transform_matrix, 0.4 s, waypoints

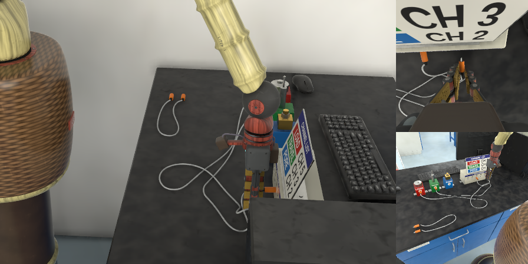R 665 -214 64, 0 0 -100, -2 -100 0, 12. Base. Camera 544 -1491 964, -1 87 -48, 100 2 2
matrix: 1.000 -0.023 0.001 0.665 -0.023 -1.000 0.001 -0.214 0.001 -0.001 -1.000 0.064; gripper: 0.012
base: 0.000 0.000 0.000

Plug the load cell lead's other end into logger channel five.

matrix: 0.999 -0.023 0.028 0.681 -0.023 -1.000 -0.003 -0.213 0.028 0.002 -1.000 0.064; gripper: 0.000
